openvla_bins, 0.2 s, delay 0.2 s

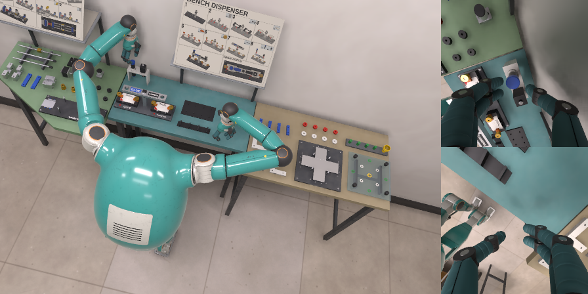R 13 -48 1821, -13 48 87, 88 -35 32, 29, tips 0 -23 146, 12 22 147, -12 22 147. L -452 -459 1892, -13 46 88, 55 -70 45, 36, tips 0 27 146, 12 -26 146, -12 -26 147. Base. Camera 2462, 13 -47 -87

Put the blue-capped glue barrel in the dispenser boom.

128 128 128 128 128 128 58 128 128 128 128 128 128 128 128 128 126 132 135 127 128 129 74 128 128 128 128 128 128 128 128 128 128 128 128
